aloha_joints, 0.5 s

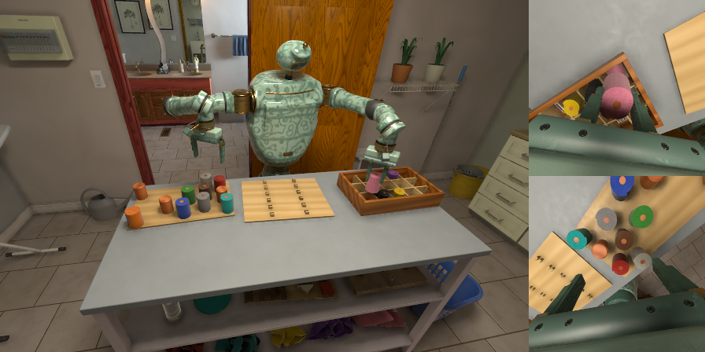R joints 98 89 -72 116 -131 133 -161, 371 -451 1032, -1 0 -100, -65 -76 1, 110. L joints 101 17 -85 55 126 -116 24, 634 153 980, 0 0 -100, -79 -61 0, 41. Torso joints 280. Base. Camera 1261 -537 1492, -80 29 -53, 33 94 2
[1.761, 0.298, -1.489, 0.956, 2.207, -2.028, 0.421, 0.38, 1.703, 1.559, -1.253, 2.023, -2.293, 2.316, -2.807, 1.00, 0.280, 0.000, 0.000, 0.000]

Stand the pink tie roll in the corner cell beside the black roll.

[1.674, 0.320, -1.489, 0.998, 2.105, -1.933, 0.388, 0.37, 1.703, 1.559, -1.253, 2.023, -2.293, 2.315, -2.807, 1.00, 0.280, 0.000, 0.000, 0.000]
